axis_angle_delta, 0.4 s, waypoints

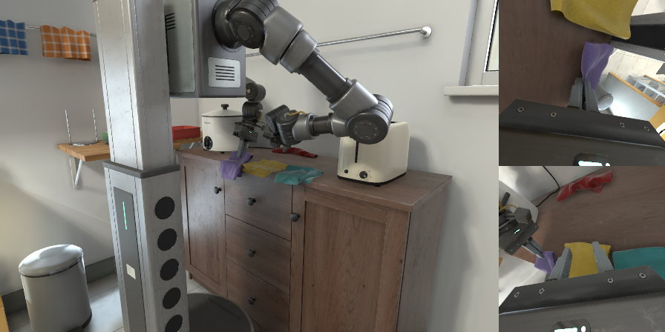R 417 -94 891, 67 47 -57, 32 -88 -35, 40. L 422 117 832, -37 3 -93, -93 9 37, 3. Base. Camera -528 -755 1080, 74 64 -23, 65 -76 -1

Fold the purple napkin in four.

right position: 0.0 0.0 0.0
left position: 0.0 0.0 0.0; rotation: 0.51 0.86 0.07 0.2; gripper: 0.3
base: 0.0 0.0 0.0
